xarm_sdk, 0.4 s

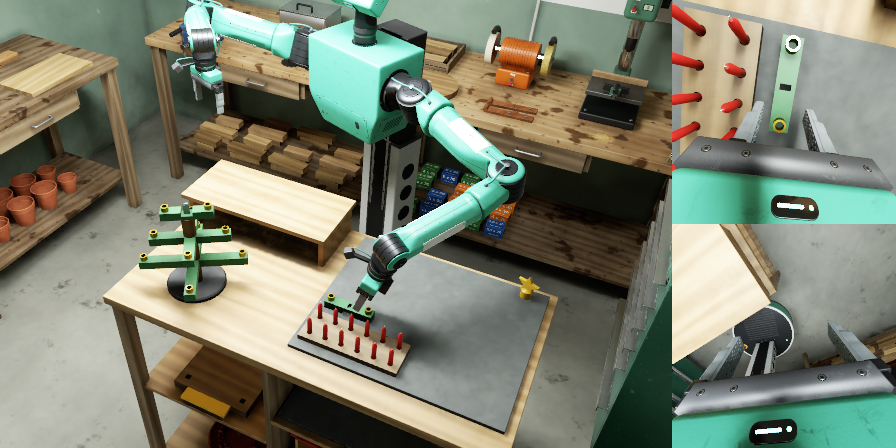R 462 -279 317, 0 0 -100, 0 -100 0, 110. L 539 509 76, 12 -30 -95, -93 -36 0, 52. Base. Camera 1456 1347 1319, -54 -56 -62, -73 68 2
right.set_servo_cartesian([461.8, -279.4, 316.6, -180.0, 0.1, 0.0])
right.set_gripper_position(850)
left.set_servo_cartesian([539.1, 509.3, 76.5, -180.0, -18.9, -69.2])
left.set_gripper_position(402)
base.move(0.0, 0.0, 0.0)

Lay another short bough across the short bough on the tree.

right.set_servo_cartesian([461.5, -279.4, 316.7, -180.0, 0.1, 0.0])
left.set_servo_cartesian([539.1, 510.2, 53.9, -180.0, -18.9, -69.2])
base.move(0.0, -0.1, 0.0)
